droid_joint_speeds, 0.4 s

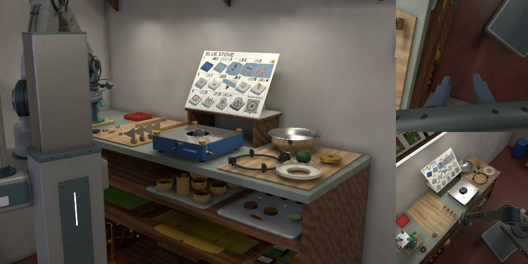R joints 27 35 -17 104 14 43 89, 448 -320 142, -1 1 -100, -63 77 1, 39. Torso joints 516. Base. Camera -1240 352 508, 79 -56 -23, -58 -81 0

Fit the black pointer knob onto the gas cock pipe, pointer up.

[0.00, 0.00, 0.00, 0.00, 0.00, 0.00, 0.00, 0.65, 0.000, -0.266, 0.031, -0.608]
